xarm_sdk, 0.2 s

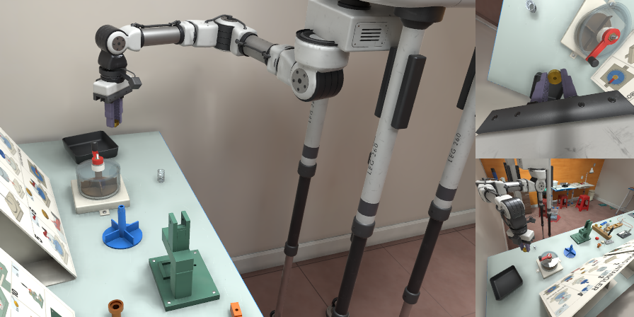R 704 -247 169, 1 0 -100, 70 72 1, 24. Base. Camera 870 985 743, -36 -80 -48, -93 36 8
arm.set_servo_cartesian([704.2, -247.4, 168.6, 179.3, 0.5, 135.7])
arm.set_gripper_position(187)
base.move(0.0, 0.0, 0.0)

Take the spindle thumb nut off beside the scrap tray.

arm.set_servo_cartesian([682.2, -289.2, 153.5, 179.3, 0.2, 108.6])
arm.set_gripper_position(2)
base.move(-0.1, 0.1, 0.0)
